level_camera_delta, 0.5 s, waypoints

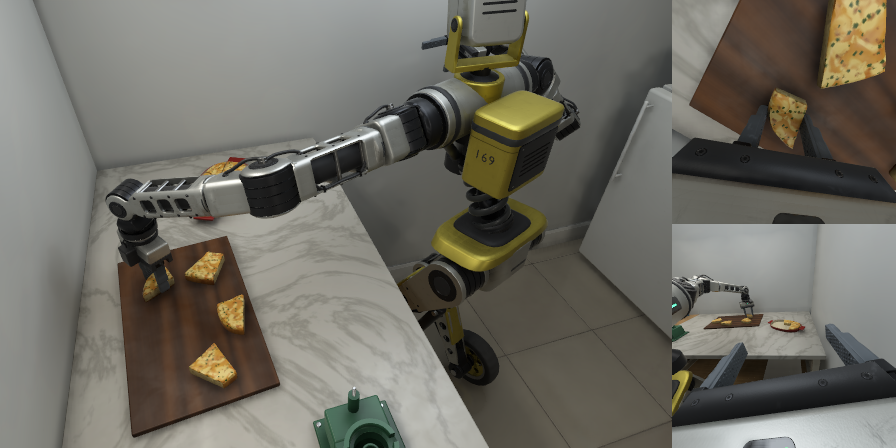R 277 472 1296, -93 7 -37, -37 -17 91, 110. L -378 727 698, 0 100 0, 76 0 -65, 45. Base. Camera 760, 0 64 77, 100 0 0

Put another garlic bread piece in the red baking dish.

R500500500 L500496501500500499489
